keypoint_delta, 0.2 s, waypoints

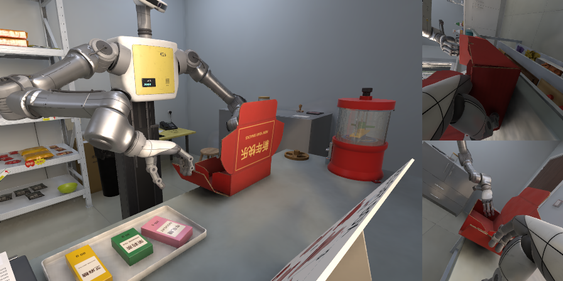R -111 272 629, 26 95 18, 77 -31 56, 58, tips 12 12 134, 24 86 135, 6 85 134, -11 90 131. L 193 335 898, 52 69 -51, 69 2 72, 6, tips 19 -52 128, 27 -75 137, 7 -75 136, -13 -75 133. Base. Camera 1165, 0 25 97, 100 0 0

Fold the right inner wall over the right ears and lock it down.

R530497524503501504503490518t500499500i501504500m501508501 L498511502501493492510493501t501494497i500502500m500501499r500501499 B500500500
